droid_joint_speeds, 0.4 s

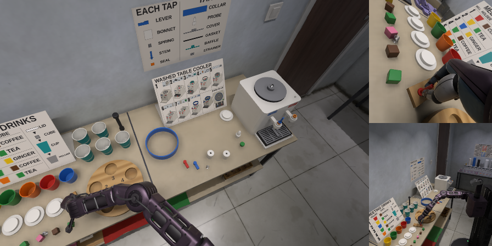R joints 93 11 -118 62 76 -39 50, 658 -1 38, 0 0 -100, 96 26 0, 0, tips 12 30 104, 14 46 106, 6 36 57, -8 33 52, -17 33 46. Torso joints 553. Base. Camera 196 -160 988, 29 -44 -85, -82 -58 2

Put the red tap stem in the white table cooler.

[0.07, 0.04, 0.04, 0.07, 0.03, -0.06, -0.02, 0.99, 0.000, 0.000, 0.000, 0.000, 0.000, 0.000, 0.000, 0.000, -0.010, 0.000, 0.000, -0.004, -0.002, 0.000, -0.007, 0.000, 0.000, 0.000, 0.000]
